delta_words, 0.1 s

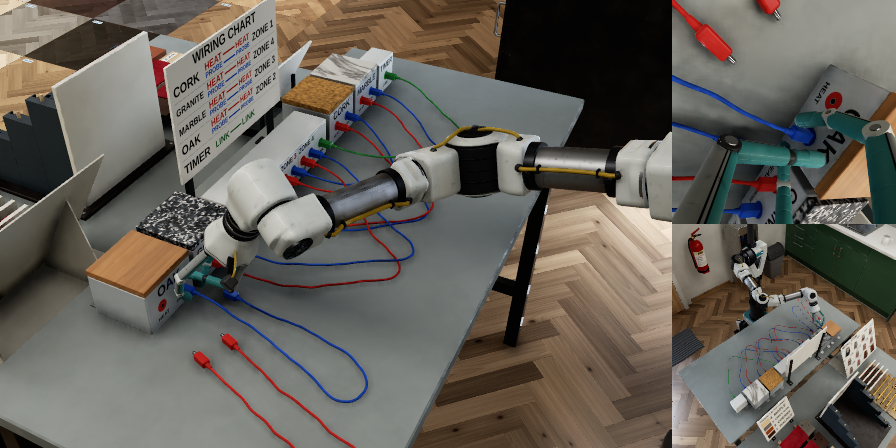R -227 891 935, -42 88 22, -79 -48 39, 39, tips 0 37 173, 18 10 199, -17 10 199. Base. Camera 936, 0 62 78, 100 0 0

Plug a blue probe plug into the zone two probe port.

R right 19 up 17 away 1 cw 1 tipright 1 open 1t500500499i500500500m500500500 B500500500
